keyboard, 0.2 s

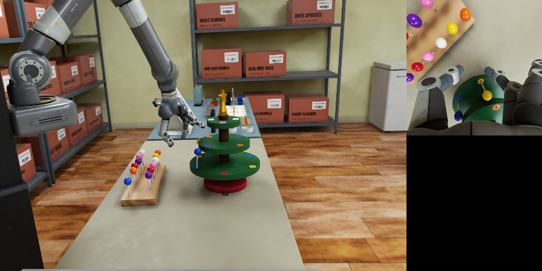R -124 411 1364, 8 98 17, 70 -18 70, 46, tips 0 -36 176, 30 122 160, 0 34 179, -30 123 159. Base. Camera 580, -1 28 96, 100 4 0

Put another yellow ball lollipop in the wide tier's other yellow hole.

> a47 f11 w14 k3 e7 j1 index 0 2 -2 ring 0 1 -1
